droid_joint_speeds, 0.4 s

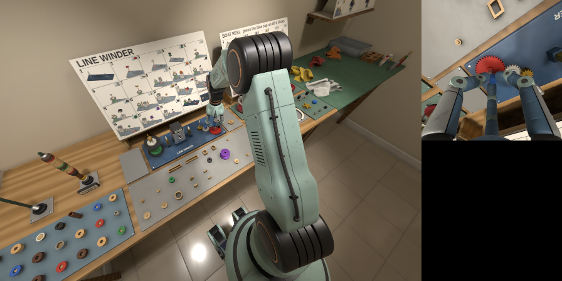R joints 16 34 90 4 48 -46, 505 -151 63, -1 0 -100, 88 47 -1, 12, tips 0 -12 146, 13 8 146, -12 7 146. Torso joints 246. Base. Camera 37 170 669, 50 -32 -80, -53 -85 0

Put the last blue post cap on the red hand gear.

[0.02, 0.07, -0.02, 0.01, -0.05, -0.03, 1.00, 0.000, 0.000, 0.000, 0.000, 0.000, 0.000, 0.000, 0.000, 0.000, 0.000, 0.000, 0.000, 0.000]
